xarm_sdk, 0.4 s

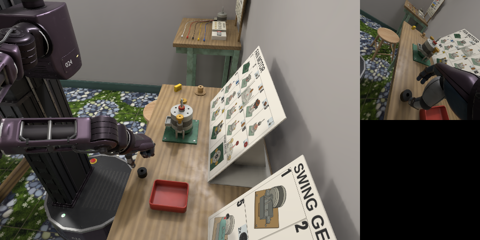R 434 -295 70, 0 0 -100, 52 86 0, 42, tips 13 12 104, 20 66 105, 5 67 105, -8 34 56, -18 32 50. Base. Camera 603 -724 578, -10 77 -63, 99 13 0
arm.set_servo_cartesian([433.5, -294.7, 69.6, 179.9, 0.2, 148.9])
arm.set_gripper_position(439)
arm.move_thumb(12.8, 12.2, 104.3)
arm.move_index(19.9, 66.2, 105.0)
arm.move_middle(5.0, 66.6, 105.2)
arm.move_ring(-8.3, 34.1, 55.7)
arm.move_little(-17.9, 32.5, 49.9)
base.move(0.0, 0.0, 0.0)

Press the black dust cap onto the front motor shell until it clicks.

arm.set_servo_cartesian([431.9, -297.6, 57.7, 180.2, 0.4, 149.8])
arm.set_gripper_position(438)
arm.move_thumb(13.1, 12.1, 104.2)
arm.move_ring(-8.3, 34.1, 55.8)
arm.move_little(-17.5, 32.6, 49.2)
base.move(0.1, 0.0, 0.0)
